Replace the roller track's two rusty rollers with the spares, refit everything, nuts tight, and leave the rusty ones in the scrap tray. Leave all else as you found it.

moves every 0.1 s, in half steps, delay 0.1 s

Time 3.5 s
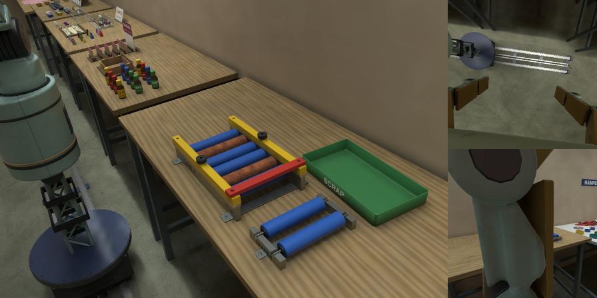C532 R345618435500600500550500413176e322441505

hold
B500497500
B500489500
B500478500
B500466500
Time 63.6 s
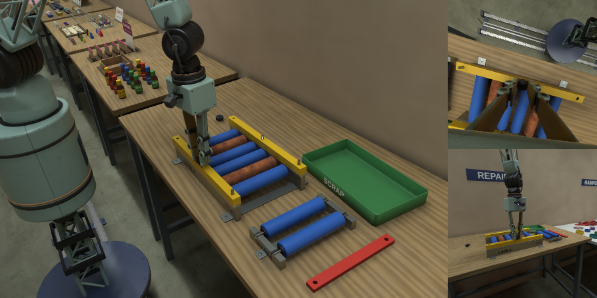C532 R468647484500600500433500574029e429452496

R500500500500420500500
R500500500500420500500
R500498500500420500500
R500498498500420500500
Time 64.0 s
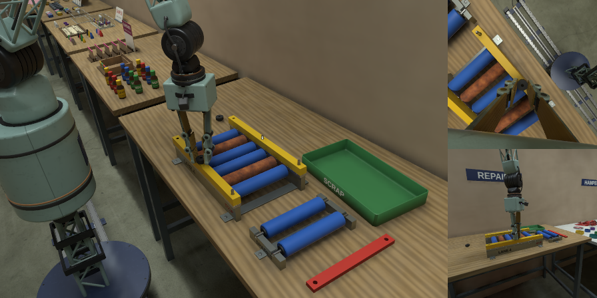C532 R468647484500600500403500523029e429452496

R500498498500422500500
R500498498500422500500
R500498500500420500500
R502498500500420500500
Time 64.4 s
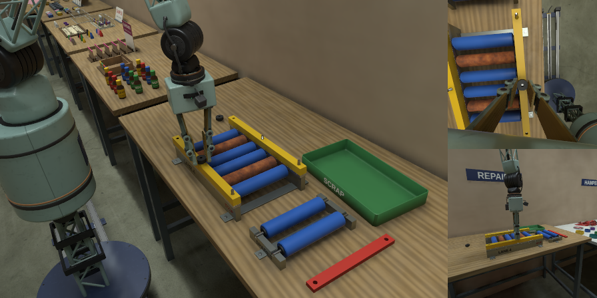C532 R468647484500600500407500463029e429452496

R502498498500422500500
R502498498500420500500
R502498498500420500500
R502498500500422500500
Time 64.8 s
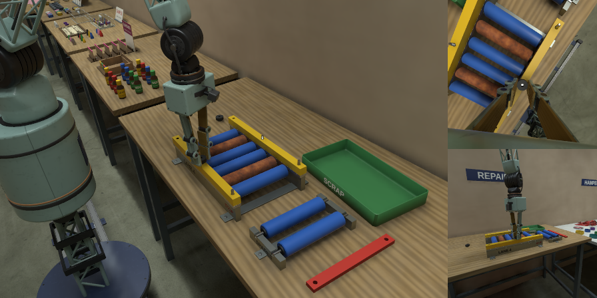C532 R468647484500600500445500416029e429452496

R502498500500420500500
R502498500500420500500
R502498500500420500500
R502496500500422500500
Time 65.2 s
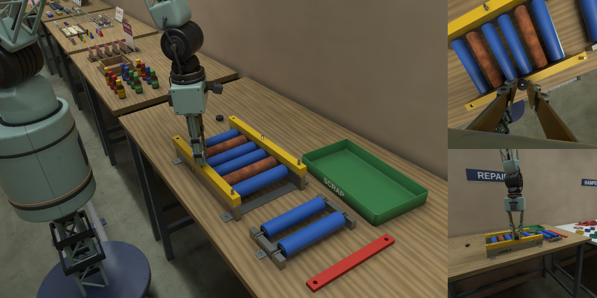C532 R468647483500600500503500400029e429452496

R502496500500420500500
R502496500500420500500
R502496500500420500500
R502496500500420500500
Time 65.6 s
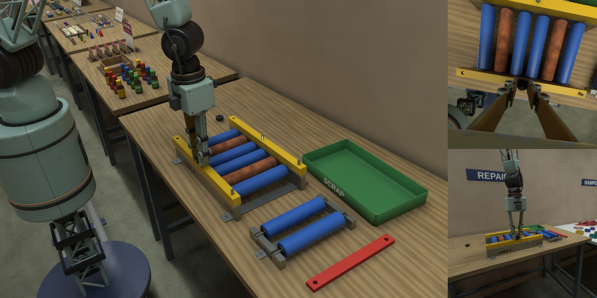C532 R468647483500600500560501420029e429452496

R502496502500422498500
R502496502500422498500
R502496502500420500500
R502496502500420500500
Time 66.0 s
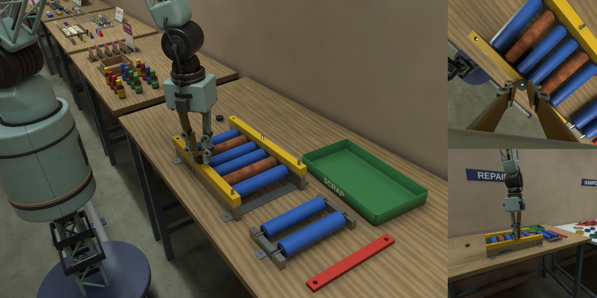C532 R468647483500600500595500468029e429452496

R502496502500420498500
R500496502500420498500
R500496502500420500500
R500496502500420500500
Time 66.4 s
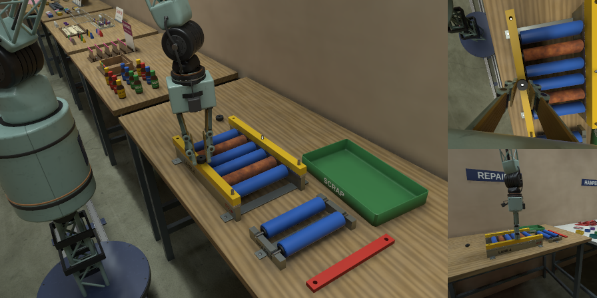C532 R468647483500600500596500529029e429452496

R500496502502420500500
R500494502502420500500
R500494502500432500500
R500494502500462500500
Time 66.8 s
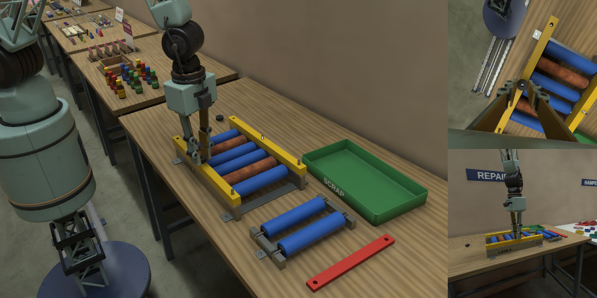C532 R468647483500600500563500578029e429452496

hold
hold
R500494500502502500514
R500496500500510500500
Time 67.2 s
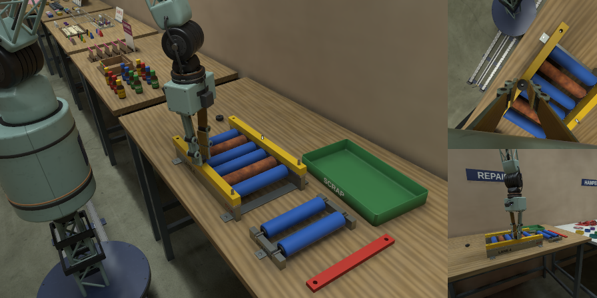C532 R468647483500600500554500584028e429452496

R500496500500538500500
R500498502500566500500
R500500500500578500500
R500500500500578500500
